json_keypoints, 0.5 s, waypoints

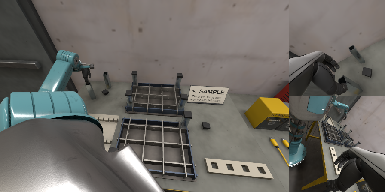R 458 -314 226, 0 0 -100, 0 100 0, 52, tips 15 13 124, 21 80 125, 4 80 125. L 207 759 167, 2 4 -100, -42 -91 -5, 48, tips 15 -15 124, 21 -78 125, 4 -78 126. Base. Head 51 44. Camera 91 64 612, 45 56 -70, 78 -63 0
{"right": {"points": [457.6, -313.6, 345.5, 457.7, -349.5, 225.5, 457.7, -277.7, 225.5], "thumb": [15.3, 13.3, 124.3], "index": [21.1, 80.4, 125.5], "middle": [3.8, 79.9, 125.4]}, "left": {"points": [204.1, 754.1, 287.1, 192.7, 728.0, 165.7, 221.2, 789.5, 168.8], "thumb": [14.7, -15.4, 124.2], "index": [21.2, -78.1, 125.4], "middle": [3.7, -78.3, 125.6]}, "base": [0.0, 0.0, 0.000], "head": [0.889, 0.769]}

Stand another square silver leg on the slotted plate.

{"right": {"points": [457.8, -313.6, 345.3, 457.9, -349.4, 225.3, 457.8, -277.8, 225.3], "thumb": [15.4, 13.6, 124.3], "index": [21.0, 79.9, 125.5], "middle": [3.9, 80.0, 125.4]}, "left": {"points": [195.5, 761.4, 275.6, 183.8, 734.0, 154.5, 210.8, 796.5, 156.9], "thumb": [14.7, -15.1, 124.2], "index": [21.2, -78.3, 125.4], "middle": [3.7, -78.4, 125.6]}, "base": [-0.1, -0.1, 0.000], "head": [0.887, 0.769]}
